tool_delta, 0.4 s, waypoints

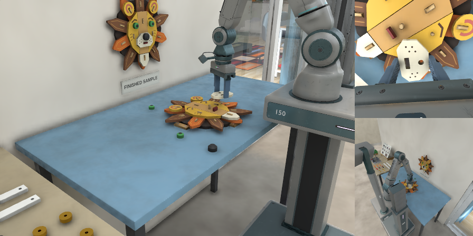R 173 397 1187, 0 100 0, -42 0 91, 57. Base. Camera 1302, 0 39 92, 100 1 0

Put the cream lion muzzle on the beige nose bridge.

R556468505500500454490 B500500500
